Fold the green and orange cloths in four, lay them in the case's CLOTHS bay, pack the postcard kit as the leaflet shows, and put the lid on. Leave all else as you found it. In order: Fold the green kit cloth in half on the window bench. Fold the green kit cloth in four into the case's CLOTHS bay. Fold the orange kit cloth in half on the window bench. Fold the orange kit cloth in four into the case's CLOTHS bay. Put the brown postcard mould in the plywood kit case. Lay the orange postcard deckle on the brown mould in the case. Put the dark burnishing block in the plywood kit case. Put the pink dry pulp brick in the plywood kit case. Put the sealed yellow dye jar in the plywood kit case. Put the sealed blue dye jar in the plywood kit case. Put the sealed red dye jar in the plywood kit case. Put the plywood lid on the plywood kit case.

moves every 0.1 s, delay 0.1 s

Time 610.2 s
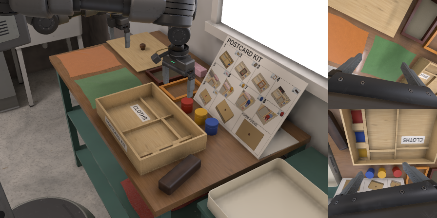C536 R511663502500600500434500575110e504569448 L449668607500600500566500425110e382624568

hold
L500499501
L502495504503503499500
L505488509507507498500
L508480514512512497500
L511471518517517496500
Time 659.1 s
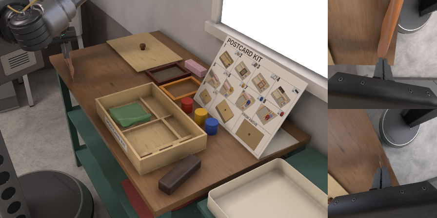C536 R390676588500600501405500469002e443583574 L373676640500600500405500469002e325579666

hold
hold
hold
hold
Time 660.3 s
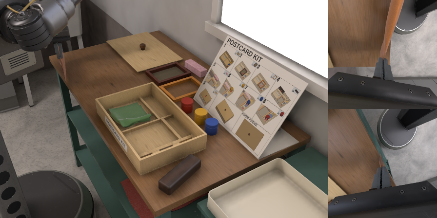C536 R386674583500600500404500471002e441581575 L370674635500600500404500471002e325577665

R512506502500502501500 L515506503500502501500
R524513505499504502500 L530513507500504503500
R531518506499505504500 L538517508499505504500
R531518506499504504500 L538518508499504504500
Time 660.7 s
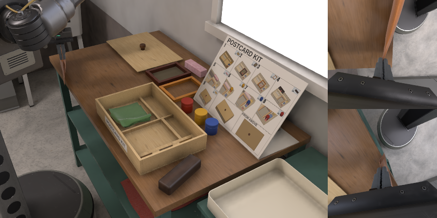C536 R390676584499600499403499474002e446584573 L376676637498600499404498474002e331579664

R529519505499503505500 L535519507499503504500e536513486
R527520506499502505500 L531521507500502504500e538514483
R527522506499501506500 L529522506500501505500
R528524506499500507500 L528523506499500506500
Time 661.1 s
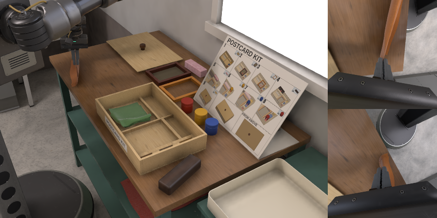C536 R402684586492600498403491478002e459592565 L390684640492600498403491478002e346585658

R528525506499500507500e523520479 L527525506498500507500
R526525506499500507500 L526525506498500507500
R522524505499500507500 L522525505499500508500
R519524504498501508500 L519524504499500507500
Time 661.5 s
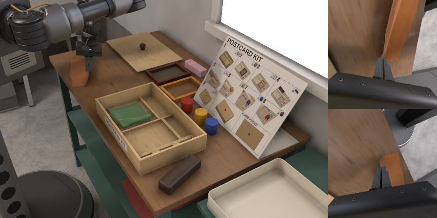C536 R414695589482598496404481478002e469601556 L402695642482598495404481479002e361594649

R518524504498501508500 L517525503499500507500
R516523503499500507528 L516524504499500507528
R510514502500500504500 L511514502
R503503501 L505503501
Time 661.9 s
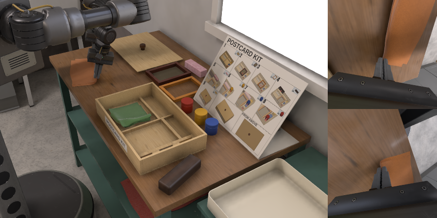C536 R421705590471596493407470479002e473610551 L409705644471595493407470479002e376607634

R500497501500500500500 L500496502501500500500
R500494501500500498500 L500494501501500499500
R507485502502500492500 L506486502502500493500
R513477503503499487510 L511478502503499487510
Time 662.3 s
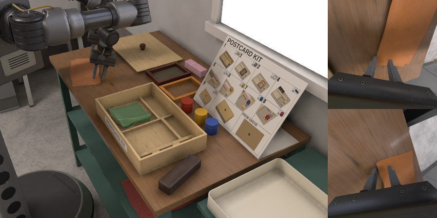C536 R422705591470595493407470479030e474610550 L410705644470595493407469479030e378609631

R512480506504493489500 L502479498502493487500
R509489508504486494500e494481507 L488489491499486492500
R508496509503483498500 L482496489498482496500
R509497511503482499500 L483497487497481497500
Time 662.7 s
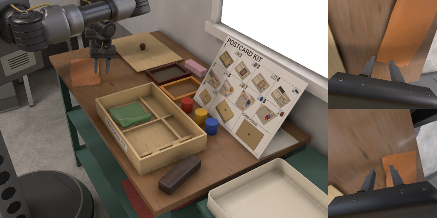C536 R427698593484599497406484469040e472602553 L410698643485599494406484470040e366600645

R507499511504482500500 L484498486498481497500e473500522
R505498512504482500500 L484498486498481497500
R503498512504483500500 L484498485498481497500
R502498513504483500500 L486498485498481497500
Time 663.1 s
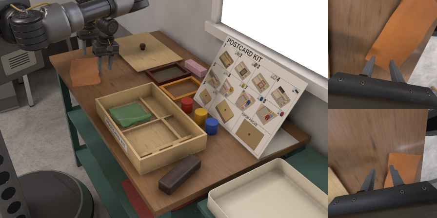C536 R430697597485599498417486445040e470599555 L404697638492599488417487446040e355600655

R501499513504482500500 L488499485498482497500
R500500513503482500500 L490500485499482496500
R500501512503482501500 L490501484499481496500
R498500512504482501500 L490501484499481497500
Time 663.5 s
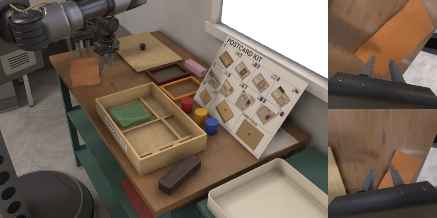C536 R430696603485599499434489426040e468597557 L399696631501599486434490426040e345603661

R497501512504482501500 L492501485500482497500
R496501513503483502500 L494502485500482497500
R495502513503483502500 L495502485500482496500
R493503512503482502500e490498509 L496503486500482496500e495505501
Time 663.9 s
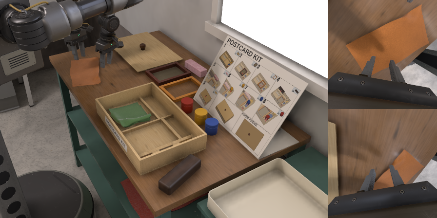C536 R429697608484599500455492411040e465597560 L395697625510599487455493411040e340607664

R492503510503482502500e490499509 L496503487501482496500
R491503510503482502500e491498509 L497503487501482497500
R491504510503483503500 L498504487501482497500
R490505510503482503500 L500505487502482497500
